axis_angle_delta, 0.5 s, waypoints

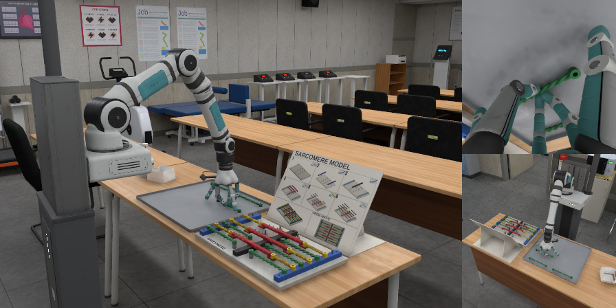R 578 126 739, 0 -5 -100, 100 8 0, 6, tips 0 -11 145, 106 -34 135, 7 9 145, -5 9 146, -106 -35 135. Base. Camera -332 -1441 1404, 50 83 -24, 86 -51 -1

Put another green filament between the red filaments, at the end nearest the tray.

position: -0.3 -1.2 4.6; gripper: 1.7; thumb: 0.0 2.8 -2.3; index: -1.3 0.4 0.8; middle: -1.5 -2.1 -1.9; ring: 1.5 -2.3 -2.1; little: 1.2 0.4 0.8
base: 0.0 0.0 0.0
